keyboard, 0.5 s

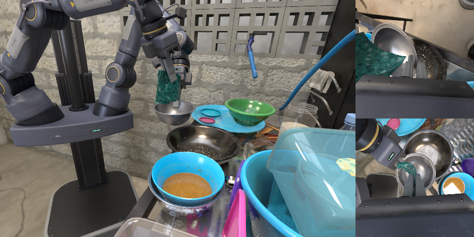R -16 82 535, 33 91 24, 59 0 -81, 4. L 1 187 598, -7 89 -46, 13 46 88, 6. Camera 1108, 1 37 93, 100 -3 0

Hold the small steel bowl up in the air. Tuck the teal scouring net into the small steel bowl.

R> x3 L> a1 x6
